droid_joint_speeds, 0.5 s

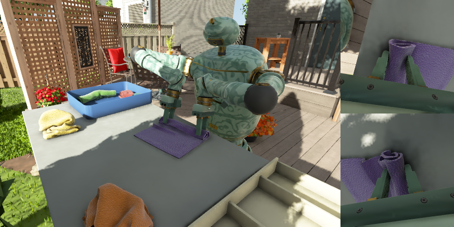R joints 126 26 -108 134 -128 88 162, 435 -72 821, 28 5 -96, -94 -19 -29, 30. L joints 113 27 -95 139 123 -121 74, 392 112 821, 23 15 -96, 95 17 26, 34. Torso joints 151. Base. Camera 975 620 1232, -58 -72 -39, -78 62 1

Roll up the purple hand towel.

[0.01, 0.00, -0.02, 0.02, -0.09, 0.00, 0.05, 0.82, 0.02, 0.00, -0.03, 0.02, -0.05, -0.02, 0.03, 0.81, 0.000, 0.000, 0.000, 0.000]
